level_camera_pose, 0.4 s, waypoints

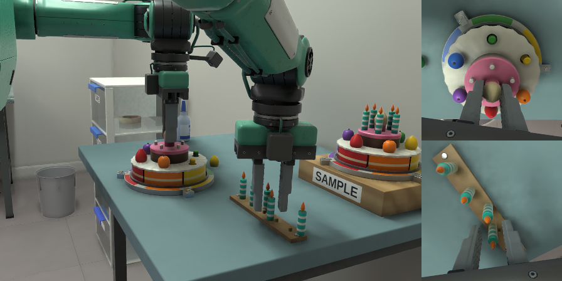R 95 227 561, 0 100 0, 100 0 4, 27. L -74 168 745, -1 100 0, 28 0 -96, 21. Camera 260, 1 23 97, 100 -3 0
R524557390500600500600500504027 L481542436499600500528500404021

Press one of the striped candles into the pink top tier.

R524557390500600500600500504000 L481542436500600500527500404032
